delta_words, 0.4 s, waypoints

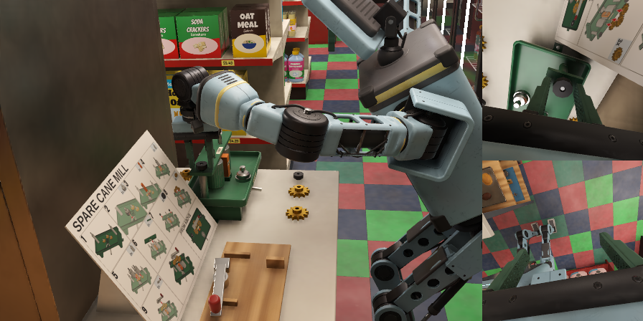R 272 442 1766, 0 100 0, 18 0 98, 110. L -138 585 1210, 2 100 0, -100 2 9, 37. Base. Camera 741, -3 44 90, 100 7 0

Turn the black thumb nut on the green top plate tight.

R right 0 L away 1 close 37 B500500500
